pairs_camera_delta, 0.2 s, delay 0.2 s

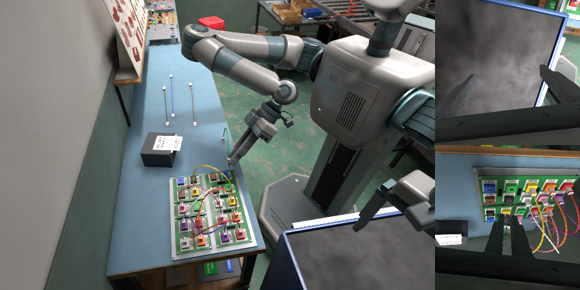R 48 46 779, -57 76 31, 17 48 -86, 13. L 313 199 431, 1 72 70, -47 -61 63, 128. Base. Camera 1509, -1 -72 -70

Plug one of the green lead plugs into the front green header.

R: position x=+7 y=+51 z=+12 rotation rx=+10.1 ry=+5.6 rz=-7.6 grip=-13 | L: position x=+0 y=+0 z=+0 | base forward=+0 left=+0 turn_left=+0.0
